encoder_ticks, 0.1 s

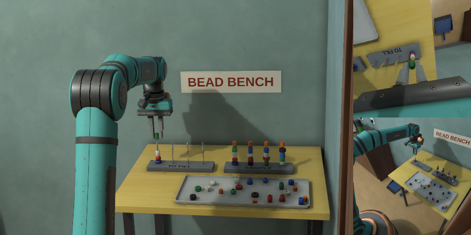R joints 18 17 85 0 78 0, 793 -235 119, 0 0 -100, 31 95 0, 17. Camera -1025 -99 757, 95 -11 -30, -13 -99 -5
2251,2243,3010,2047,2935,2053,17

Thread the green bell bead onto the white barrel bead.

2250,2244,3013,2047,2931,2053,12
